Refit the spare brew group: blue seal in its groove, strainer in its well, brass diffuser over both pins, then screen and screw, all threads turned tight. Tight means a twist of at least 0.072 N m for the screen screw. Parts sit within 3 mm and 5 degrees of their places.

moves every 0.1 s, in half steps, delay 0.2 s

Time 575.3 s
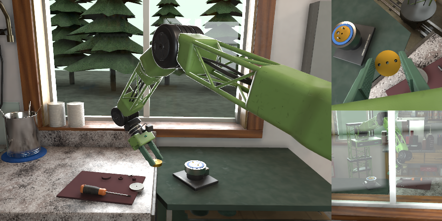C513 R498615512559576471457499410051e510497455

R586488531500438500500
R585488530500438500500
R582486530500440500500
R582488530500440500500
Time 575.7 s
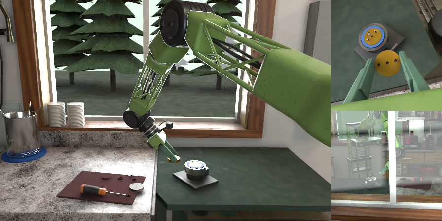C513 R515613518565576496494500400051e516482453

R576490528500444500500
R565496523500450500500
R545508516500464500500
R524522508500480500500
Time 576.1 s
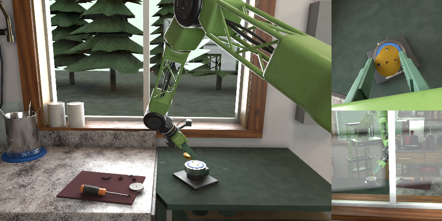C513 R531611525561575524536500407051e525469452

R509526504500492500500
R503524502
R500518500
R500512500
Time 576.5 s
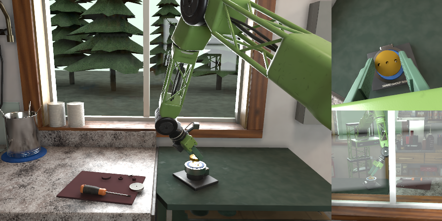C513 R538615527556576534552500415051e530467453

hold
R501500498
hold
hold
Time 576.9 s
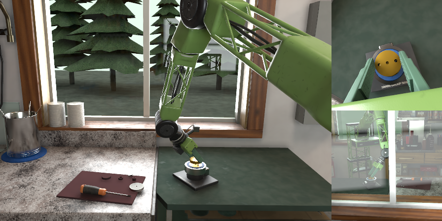C513 R538617527556576534552500415051e529470454

hold
R499502502501498498500
R499504502
R500506500
R500506500
R500506500
